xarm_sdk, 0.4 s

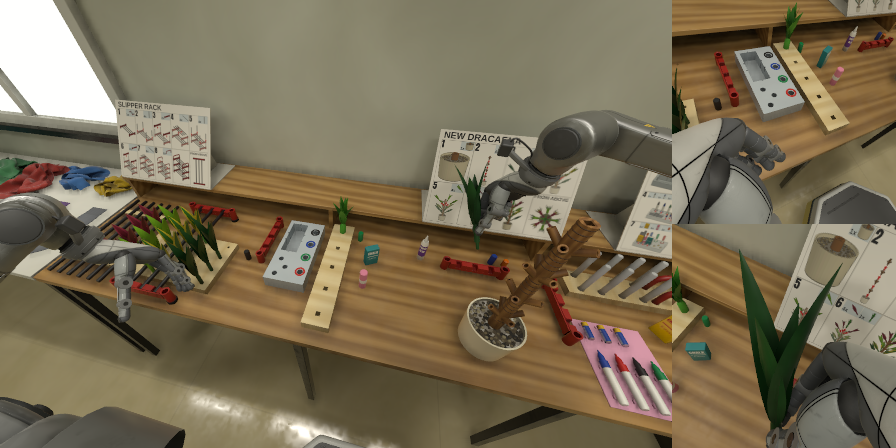R 612 -207 311, -42 23 -88, 90 -3 -44, 0, tips 17 40 134, 17 61 135, 7 48 68, -11 47 60. L 319 428 254, -49 -50 -71, -87 19 46, 104, tips 9 10 133, 25 -112 135, 7 -113 135, -11 -113 131. Base. Camera 135 20 714, 71 16 -69, 22 -98 0
right.set_servo_cartesian([612.1, -207.1, 310.7, -153.4, -11.3, 82.3])
right.set_gripper_position(0)
right.move_thumb(16.9, 40.2, 133.9)
right.move_index(17.3, 61.0, 134.9)
right.move_middle(7.2, 48.5, 67.9)
right.move_ring(-10.8, 46.9, 60.1)
left.set_servo_cartesian([318.7, 428.1, 253.5, 147.0, -31.6, -83.3])
left.set_gripper_position(850)
left.move_thumb(8.8, 9.9, 133.1)
left.move_index(24.9, -112.5, 134.8)
left.move_middle(6.5, -112.6, 135.3)
left.move_ring(-11.3, -113.2, 131.3)
base.move(0.0, 0.0, 0.0)

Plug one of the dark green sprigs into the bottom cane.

right.set_servo_cartesian([605.0, -266.8, 254.1, -140.6, -15.9, 75.1])
right.move_thumb(16.9, 50.2, 130.0)
right.move_index(18.5, 52.1, 132.2)
right.move_middle(7.1, 48.5, 67.7)
right.move_ring(-10.8, 47.0, 60.1)
left.set_servo_cartesian([318.7, 427.6, 253.8, 147.0, -31.5, -83.3])
base.move(0.0, 0.2, 0.0)
